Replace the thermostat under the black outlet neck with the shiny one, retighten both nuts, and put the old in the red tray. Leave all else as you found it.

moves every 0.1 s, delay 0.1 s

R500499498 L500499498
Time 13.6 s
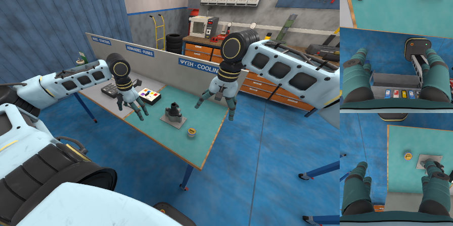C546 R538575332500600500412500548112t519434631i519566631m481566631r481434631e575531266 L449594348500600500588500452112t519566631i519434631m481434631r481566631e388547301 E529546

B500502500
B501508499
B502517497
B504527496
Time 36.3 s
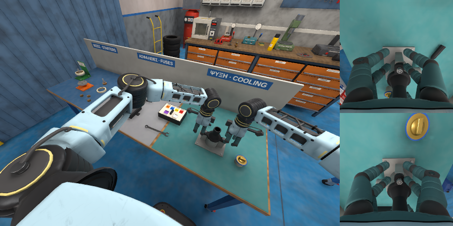C546 R570626326501600500451501413026t519479631i519521631m481523632r481480631e595557255 L537626345500600500548500587026t519521631i519479631m481480631r481522631e464553328 E529546

R493500519m500501500 L506499479m500505499
R513500534m500501500r500511498 L481500466m500512498r500501500
R527499526r500510498 L466499474m500509498e465492513
R525499505r500503499 L469499493m500503500e472493509
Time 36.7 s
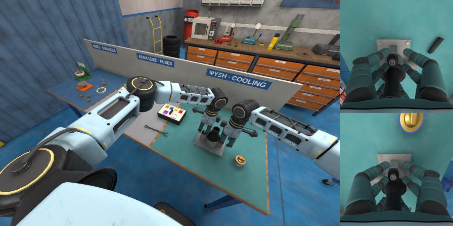C546 R565627329500600500451500413026t519479631i519521631m481521631r481477631e591557258 L540627342499600501549500587026t519521631i519479631m481477631r481520631e467554327 E529546

R507499478 L493499518m500500501
R487499464m500489499r500498501e521495482 L518500532r500489498
R472500472m500491499 L533499524m500499500r500494499
R474500492m500497500 L529499504r500498500
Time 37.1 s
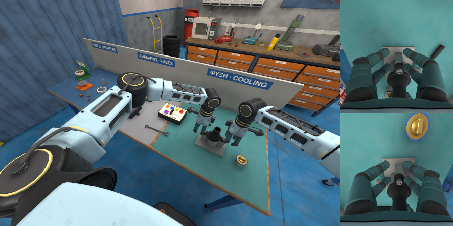C546 R570626326501600500451500413026t519479631i519521631m481523631r481480631e595557255 L537626345500600501548500587026t519521631i519479631m481480631r481523631e465552328 E529546

R492500518m500501500 L506499480
R513500534m500501500r500511498 L481500466m500512498r500501500
R527499526m500501500r500510498 L466500474m500508498e465490513
R526499505r500504499 L469499492m500502499e473492509
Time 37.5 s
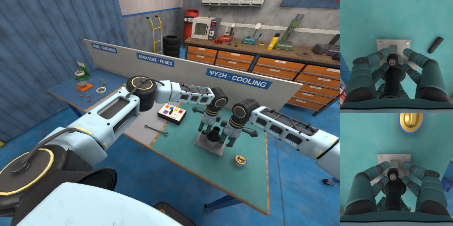C546 R565626329500600500451500413026t519479631i519521631m481521631r481476632e591557258 L541626343499600501549500587026t519521631i519479631m481478631r481521631e467553327 E529546

R507499478r500501500 L493499518m500499500
R487499464m500489498r500499500e521496481 L518499532r500489498
R472500472m500491498e510494491 L532499524r500494499
R473500492m500497499r500499500e494497506 L529499505r500498500
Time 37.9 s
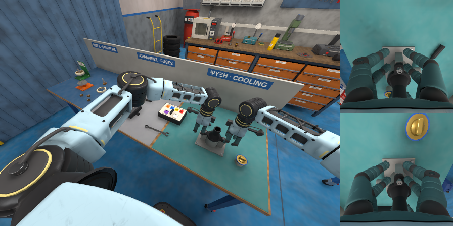C546 R570626326501600500451500413026t519479631i519521631m481523631r481480631e595557255 L537626345500600500548500587026t519521631i519479631m481480631r481523631e465552328 E529546

R492500518 L505500480
R512499534m500501500r500511498 L481499466m500512498
R527499526r500509498 L466500473m500508499
R525499505r500503500 L469499492m500503500
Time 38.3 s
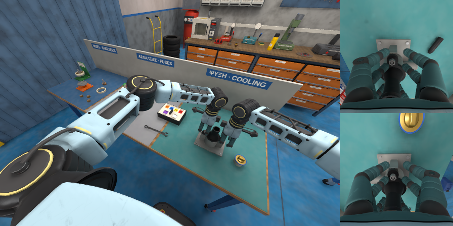C546 R565626329500600500451500413026t519479631i519521631m481520631r481477631e591557258 L540626342499600501549500587026t519521631i519479631m481477631r481521631e467553327 E529546

R507499478 L493500518m500499500
R487500464m500489499r500499500 L519499532m500499500r500490498
R473500472m500491499r500499500e510498491 L534499524m500499500
R474500492m500497500e495498505 L529499505r500499500
